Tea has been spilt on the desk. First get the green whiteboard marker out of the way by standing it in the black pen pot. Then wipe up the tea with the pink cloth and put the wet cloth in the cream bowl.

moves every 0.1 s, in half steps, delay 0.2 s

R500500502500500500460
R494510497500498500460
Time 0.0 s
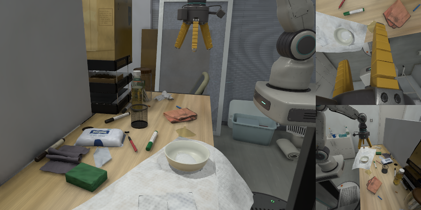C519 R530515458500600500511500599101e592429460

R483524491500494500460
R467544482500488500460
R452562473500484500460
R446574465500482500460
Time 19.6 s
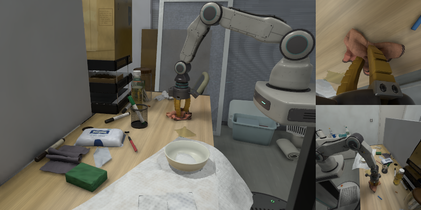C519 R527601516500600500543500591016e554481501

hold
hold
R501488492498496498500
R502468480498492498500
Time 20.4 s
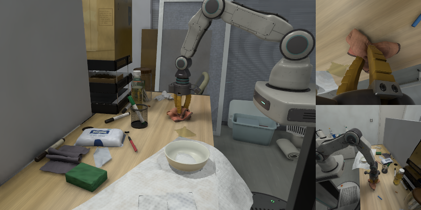C519 R527591509499600500532500595015e555471495

R495484420500462498500
R495494420500462500500
R497498420500462500500
R496500422500462500500
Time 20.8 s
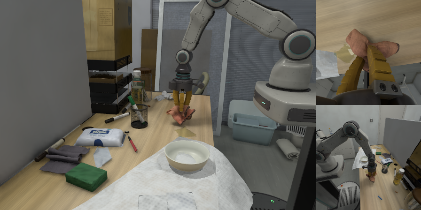C519 R526586494500600500508500600015e554466486

R496502422500460498500
R496506422500460500500
R497518420500462500500
R496532424500464500500
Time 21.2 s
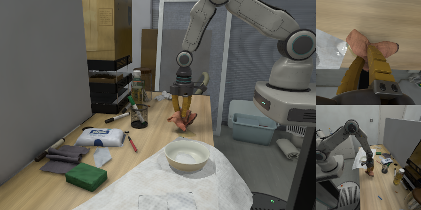C519 R525586475500600500477500597014e551464471

R495548440500470500500
R498556459500478500500
R500548480500488500500
R500534492
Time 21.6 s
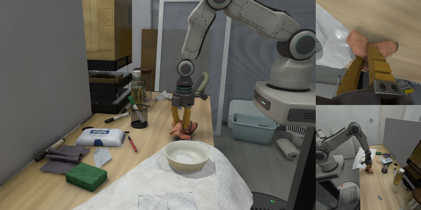C519 R524594462501600500458500591014e548469463

R500518500
hold
hold
R502504502
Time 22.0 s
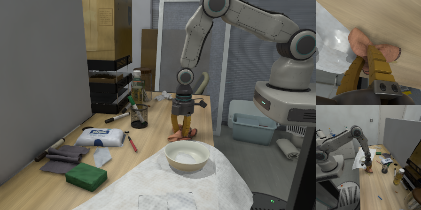C519 R524600460501600500455500589014e545476460

R520504500
R545504500
R560504507
R562504518
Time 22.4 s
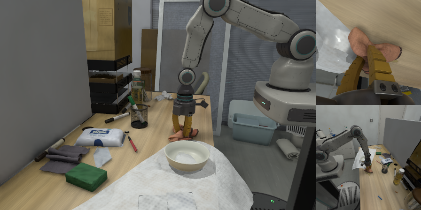C519 R528600460500600500455500589014e546475460

R549504534
R531504549
R508504554
R490504555
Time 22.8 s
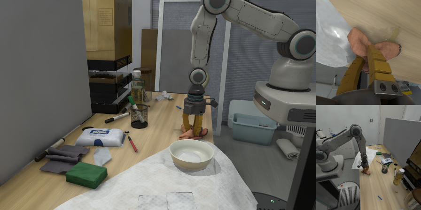C519 R536600464500600500455500589014e546473463

R479504555
R477504555
R471504547
R460504537
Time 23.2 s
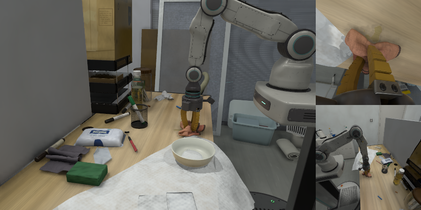C519 R534600475501600500455501589014e547474472

R453504511
R450504484
R456504465
R466504455
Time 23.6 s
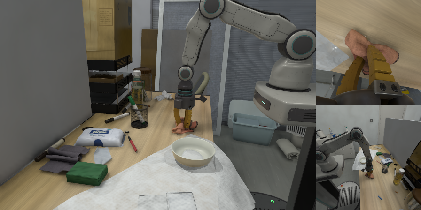C519 R527600480501600500455501589014e547476477

R483504448
R500504445
R515504444
R525504446
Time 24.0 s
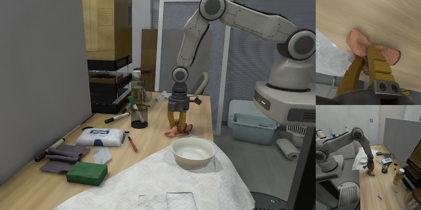C519 R521600469501600500455500589014e545477467

R538504460
R553506479
R563506500
R564504514
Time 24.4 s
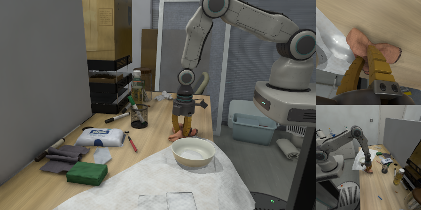C519 R527600460500600500455500589014e545475461

R551504534
R531504549
R508504556
R488504555
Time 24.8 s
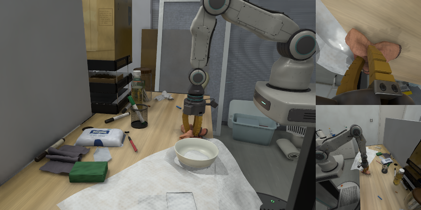C519 R536600464500600500455500589014e546474463

R480506553
R478504553
R469504547
R459504535
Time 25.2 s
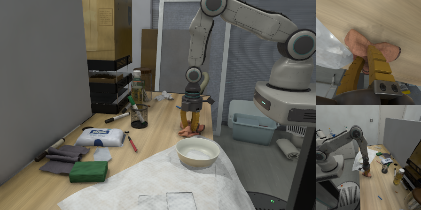C519 R534600476501600500455501589014e547474474

R451504509
R450506482
R460504462
R474504452
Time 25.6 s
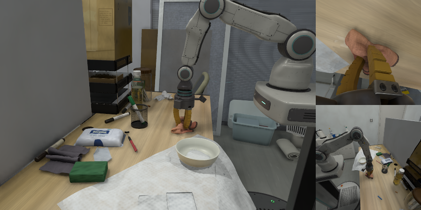C519 R525600478501600500455501589014e546477475

R492506448
R508506447
R523504452
R534504458
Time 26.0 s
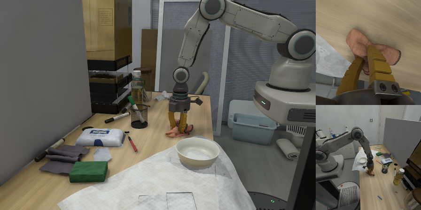C519 R522600470500600500455500589014e545477469

R547506478
R555506500
R552504524
R540504538
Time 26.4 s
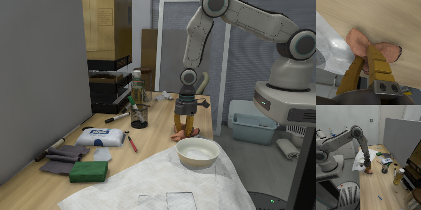C519 R528600463500600500455500589014e545475463

R516506546
R493506546
R478504543
R473504538
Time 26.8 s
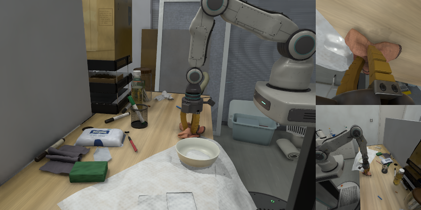C519 R534600470501600500455500589014e546474468

R470506517
R471506492
R476504485
hold
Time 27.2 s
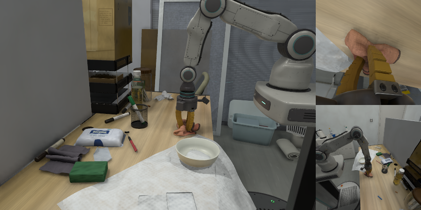C519 R529600475501600500455501589014e546475472

hold
hold
R500498500500500500500
R498486489
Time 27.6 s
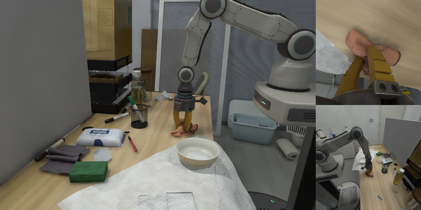C519 R527600473501600500455500589014e546476471

R496470477500502500500
R497444461500504500500
R497422451500508500500
R499412443500508500500
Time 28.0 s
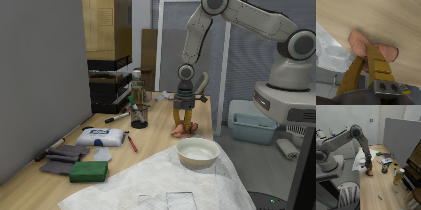C519 R526596469501600500456500590014e547473469

R498414436500510500500
R496428424500512500500
R494446411500514500500
R494468401500514500500
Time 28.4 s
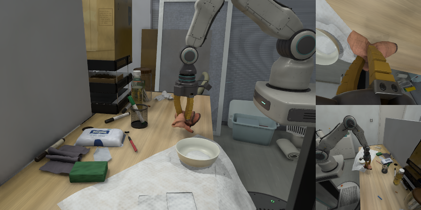C519 R526578456500600500463500593014e554459459

R495488397500516500500
R493502395500516500500
R493510395500516500500
R495512397500516500500
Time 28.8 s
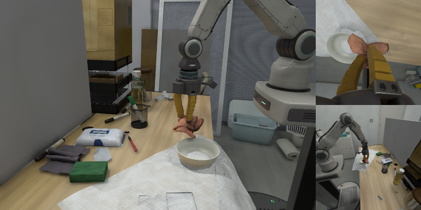C519 R524572435501600500473500596014e559455446

R496512404500516502500
R496508424500514502500
R497504451500510502500
R498502477
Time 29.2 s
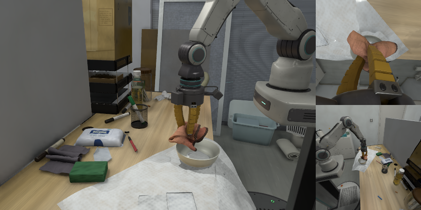C519 R523575411501600500485500599014e560462430

hold
hold
hold
hold
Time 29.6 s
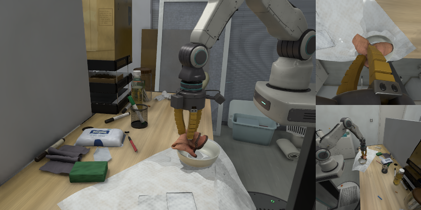C519 R523575408500600500487500599014e560463428

R500498502500502500500
hold
hold
hold
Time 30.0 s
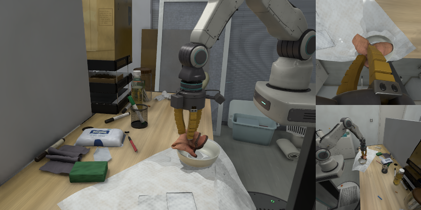C519 R523575408500600500488500599014e560462428

hold
hold
R516506513
R534516523
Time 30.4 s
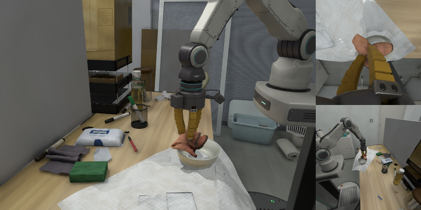C519 R523575408500600500488500599014e560462428

R547534531
R549550532
R533558520
R511558508
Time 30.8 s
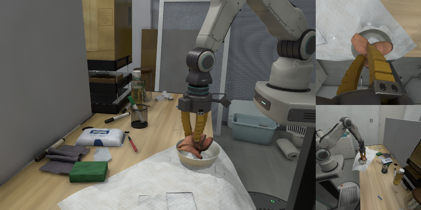C519 R530580413500600500487500599014e560462429

R500552502
R500542502
R500524502
hold
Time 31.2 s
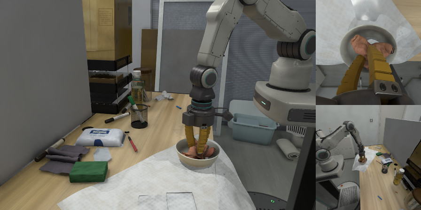C519 R533592414500600500487500599014e556469427

hold
hold
R502498502500500500536
hold
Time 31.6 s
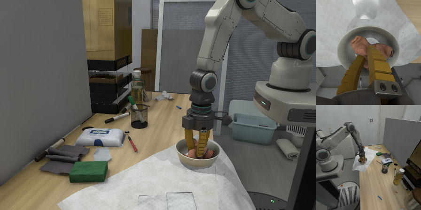C519 R533594415500600500487500599014e555472426

hold
hold
hold
hold
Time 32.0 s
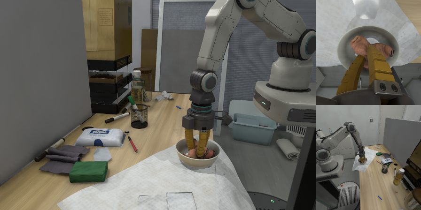C519 R533594415500600500487500599014e555471426

hold
hold
hold
hold
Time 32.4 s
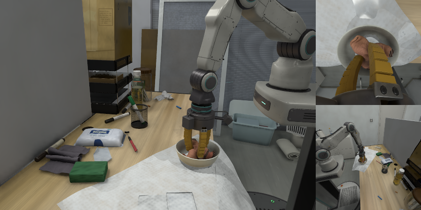C519 R533594415500600500487500599034e555471426

hold
hold
R500488500
R500470500
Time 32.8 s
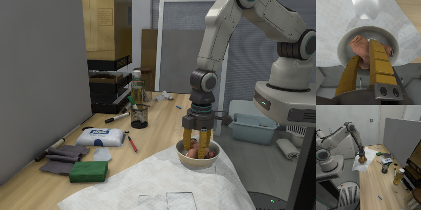C519 R533594415500600500487500599047e555471426

R500442502
R500418502
R500414502
R502434500500500500500
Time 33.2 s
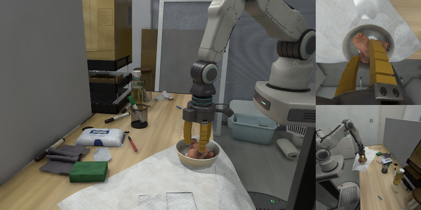C519 R533585415500600500487500599047e558466427

R500460500
R500484502
R500496502
hold
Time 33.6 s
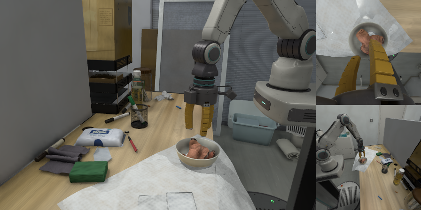C519 R533573414500600500487500599047e564455431

hold
R494500499500506502500
R487502495497514504500
R478504490497524504500
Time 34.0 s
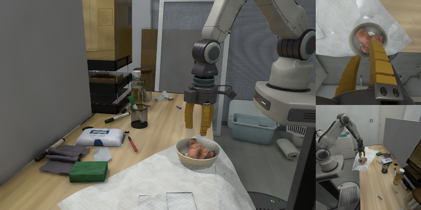C519 R533573414500600500489500599047e564456431

R470504484497532504500
R468504484495536505500
R468504484495538505500
R466504483495538505500
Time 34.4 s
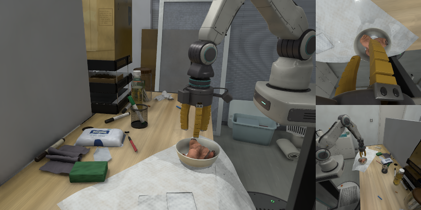C519 R527574411496600498511502599047e562458430

R466504483495538505500
R468504484493538505500
R468504484493536505500
R467504482493536505500
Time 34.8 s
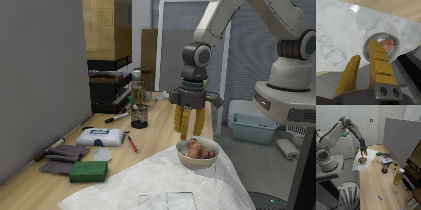C519 R520575407492600496538507592047e560461428

R467504482493536505500
R466506483491538504500
R468510484491538504500
R466514483491536504500
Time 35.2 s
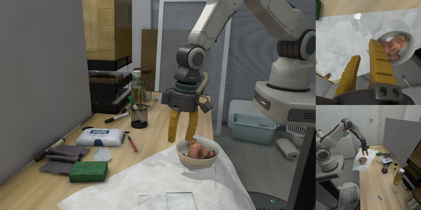C519 R513576403488599494561513578047e559465427

R468520484491536504500
R466534483491536502500
R468550484491536502500
R474570487491528502500
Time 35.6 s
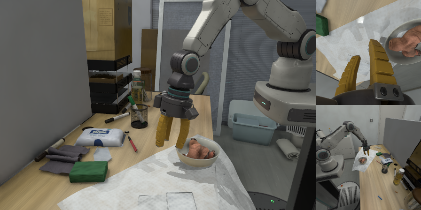C519 R506581399484598492580518558047e555472425

R483580491493520503500
R491568496495512503500
R494544499498506502500
R498528502
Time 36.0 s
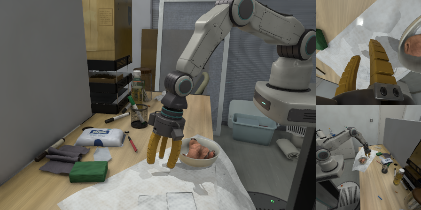C519 R502596397481598490588521543047e551486423

R502524502
R502514502
hold
hold
